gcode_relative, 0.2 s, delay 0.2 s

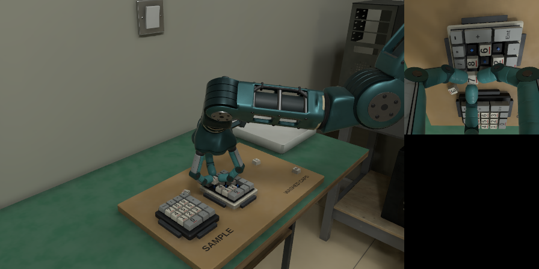R 535 32 919, 0 -8 -100, -50 87 -7, 15, tips 0 -15 137, 15 9 137, -13 7 137. Base. Camera 361 683 1350, 27 -86 -43, -95 -30 0

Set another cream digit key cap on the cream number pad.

G91 G1 X0.7 Y0.3 Z-5.0 A0.2 B0.5 C0.0 S0.0
M100 (thumb) 0.0 -1.0 0.0
M100 (index) 1.0 1.0 1.0
M100 (middle) -1.0 0.0 1.0
